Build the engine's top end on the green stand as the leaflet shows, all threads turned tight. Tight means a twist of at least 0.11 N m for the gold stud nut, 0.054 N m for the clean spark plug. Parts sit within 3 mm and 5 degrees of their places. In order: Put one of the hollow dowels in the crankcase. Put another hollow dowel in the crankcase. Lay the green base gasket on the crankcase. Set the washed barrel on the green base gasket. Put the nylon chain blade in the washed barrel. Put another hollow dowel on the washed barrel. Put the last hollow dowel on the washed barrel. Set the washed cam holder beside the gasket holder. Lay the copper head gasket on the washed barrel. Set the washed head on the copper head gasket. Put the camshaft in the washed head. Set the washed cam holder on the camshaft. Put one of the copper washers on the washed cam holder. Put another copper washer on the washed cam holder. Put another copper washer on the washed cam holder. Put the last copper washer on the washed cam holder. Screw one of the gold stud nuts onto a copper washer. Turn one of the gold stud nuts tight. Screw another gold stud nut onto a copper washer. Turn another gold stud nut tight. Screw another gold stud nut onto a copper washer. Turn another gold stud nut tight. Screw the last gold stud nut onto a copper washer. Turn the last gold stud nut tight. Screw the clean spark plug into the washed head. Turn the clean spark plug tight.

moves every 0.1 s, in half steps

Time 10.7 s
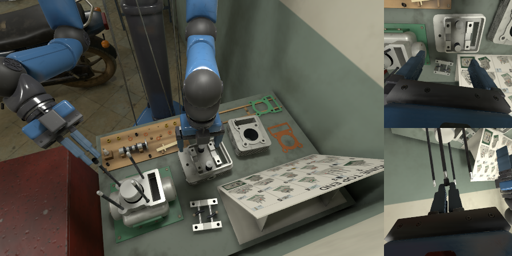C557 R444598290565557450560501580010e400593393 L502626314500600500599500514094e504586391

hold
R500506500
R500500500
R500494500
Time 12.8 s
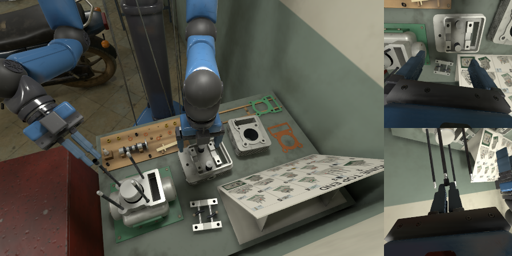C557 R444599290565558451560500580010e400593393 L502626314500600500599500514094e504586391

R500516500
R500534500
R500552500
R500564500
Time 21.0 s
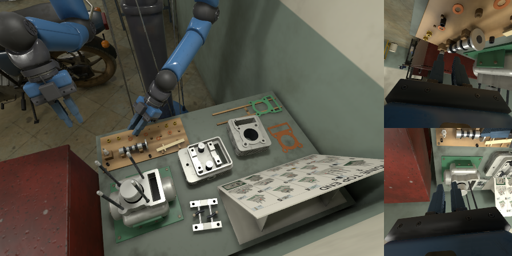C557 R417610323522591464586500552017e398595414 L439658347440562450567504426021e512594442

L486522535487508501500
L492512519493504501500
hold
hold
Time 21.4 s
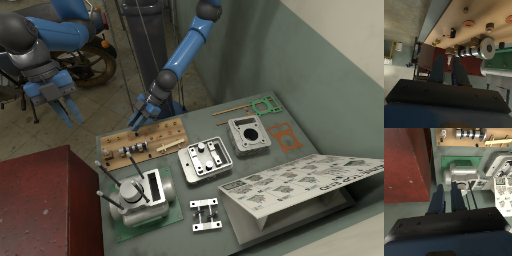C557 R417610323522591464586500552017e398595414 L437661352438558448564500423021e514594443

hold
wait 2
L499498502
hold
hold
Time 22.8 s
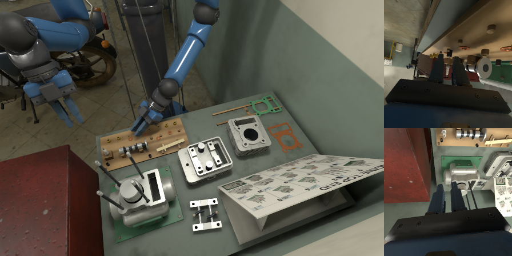C557 R417610323522591464586500552017e398595414 L438671352438559448564500423021e511594440

hold
L500500500
hold
L500500500500500500479
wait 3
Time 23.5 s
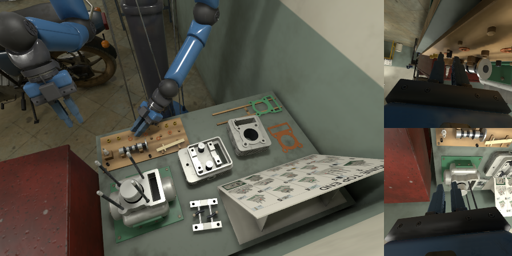C557 R417610323522591464586500552017e398595414 L438671352438559448564500423012e511594439

hold
hold
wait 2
L500484500
L500466500
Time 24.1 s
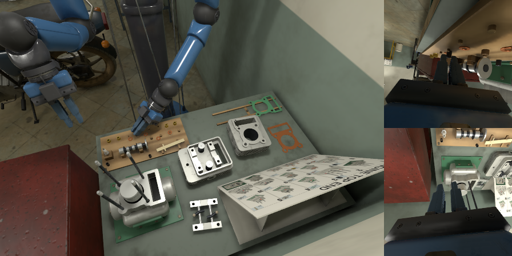C557 R417610323522591464586500552017e398595414 L438670352438559448564500423009e512594440

L502456494
L508448486500498500500
L512436475503496499500
L516424461503494499500
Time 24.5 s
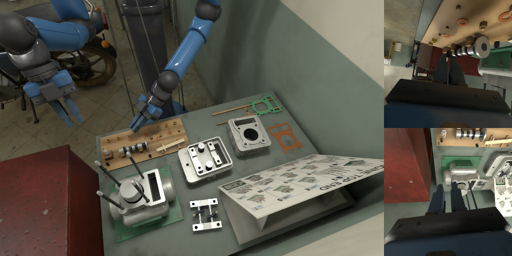C557 R417610323522591464585500552017e398595414 L440658349438559448565500424009e513594444

L519414454501492498500
L521410448501492498500
L522408446501492498500
L522408446498490499500
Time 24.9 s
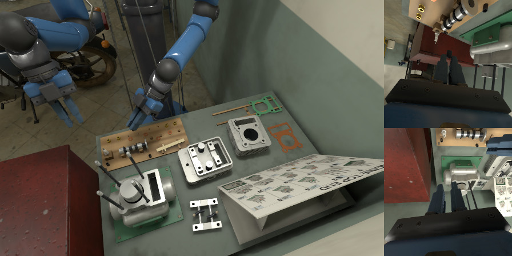C557 R417610323522591464586500552017e398595414 L444638338442561445569500428009e511594443

L523408444497490501500
L521410444497492501500
L521410444497494501500
L521410442497494503500
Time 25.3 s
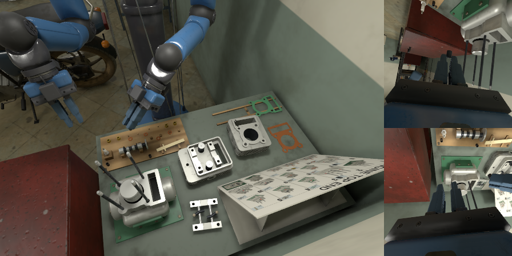C557 R417610323522591464586500552017e398595414 L449621327445559441573500432009e507595435

L521412437496494505500
L521416433495494507500
L524424425493496506500
L527434418494496504500
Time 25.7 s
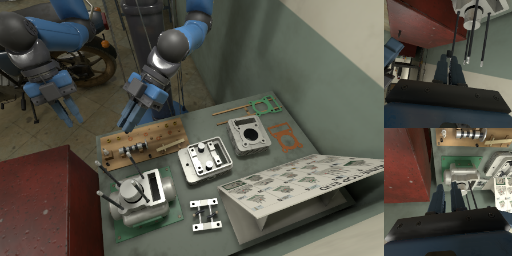C557 R417610323522590464586500552017e398595414 L455600311446555436576500435009e503595421

L528452410497494503500
L529470402499494502500
L527490401503494497500
L522504408507494494500
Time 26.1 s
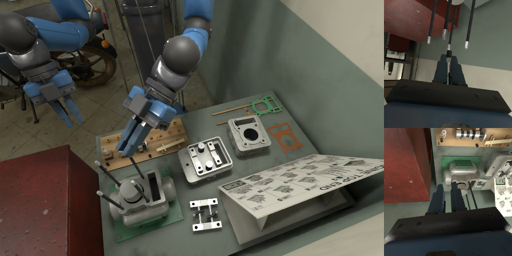C557 R417610323522591464586500552017e398595414 L461593289448554434579501438009e501590402

L515512431507496494500
L509512456504496495500
L504506480
hold
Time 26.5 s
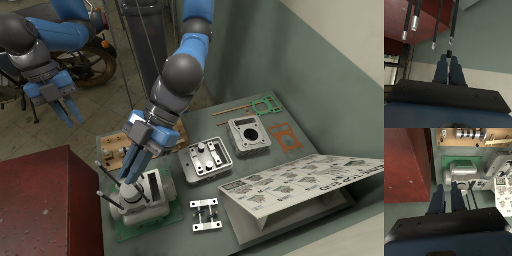C557 R417610323522591464586500552017e398595414 L464595278451558435580500440009e501586392

hold
hold
L500508500501502498500
L500514500
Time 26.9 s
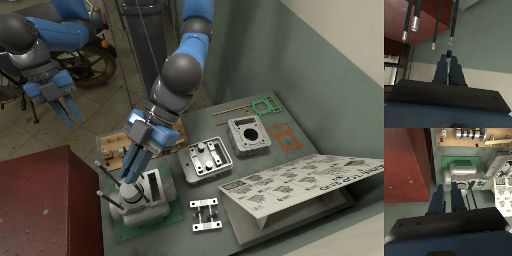C557 R417610323522591464586500552017e398595414 L464595278451558435580500440009e501587392

L500514500
L500512500
L500510500
L499512502
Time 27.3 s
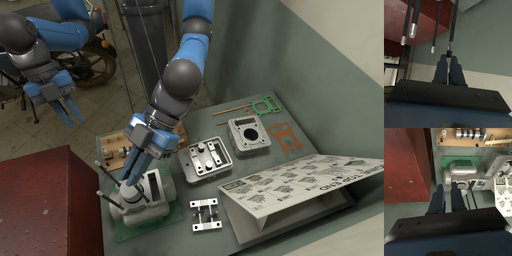C557 R417610323522590464586500552017e398595414 L463597278451558435580499440009e501587392

hold
hold
L500508500
L501504503
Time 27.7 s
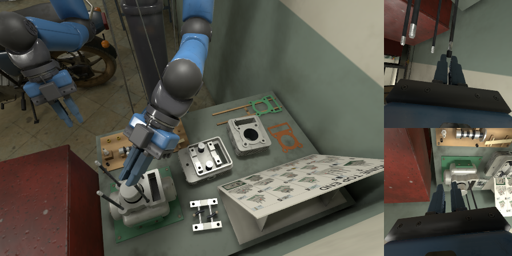C557 R417610323522590464586500552017e398595414 L463597278451558435580499440009e501587392

L501496503
L500488500502500501500
L500484500
L500488500
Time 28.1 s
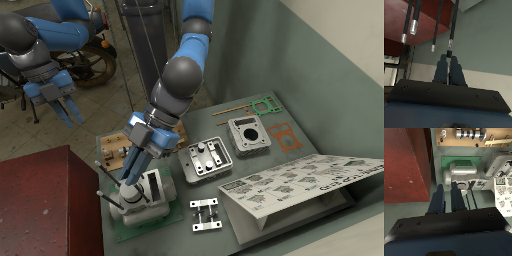C557 R417610323522591464586500552017e398595414 L464596278451559436580500440009e501586391

L500492500
hold
hold
hold
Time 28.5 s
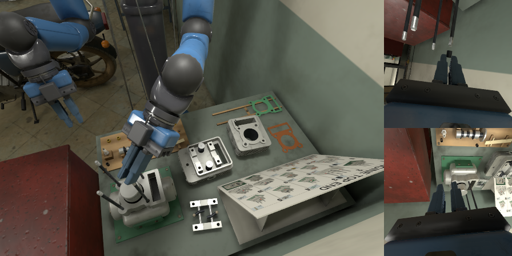C557 R417610323522591464586500552017e398595414 L463595278451559436580500440009e501586391

L499502502497500501500
L501504503494500504500
L501504503493500506500
L500502500493500506500
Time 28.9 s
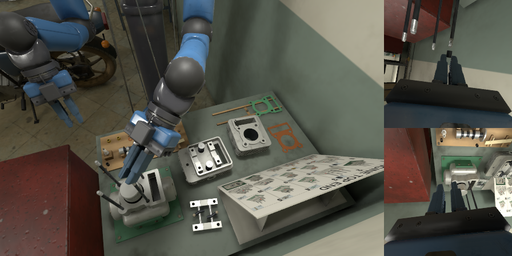C557 R417610323522591464586500552017e398595414 L464596278449555433580500440009e501587393

L500504500493500506500
L502506501491500505500
L502506501494500504500
L499508502497500503500
